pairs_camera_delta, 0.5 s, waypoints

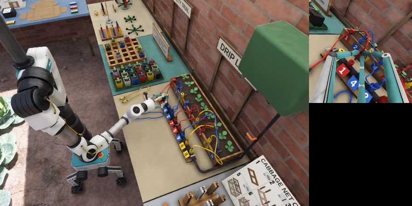R 86 -49 1366, 74 -36 57, 67 49 -55, 8, tips 0 -13 199, 6 7 197, -3 8 197. Base. Camera 1156, -1 -62 -79

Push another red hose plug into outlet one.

position x=-1 y=+11 z=+15 rotation rx=+1.5 ry=-0.3 rz=+0.9 grip=+1 thumb thumb_x=+0 thumb_y=+20 thumb_z=-7 index index_x=-17 index_y=-12 index_z=-8 middle middle_x=+15 middle_y=-15 middle_z=-8 | base forward=+0 left=+0 turn_left=+0.0
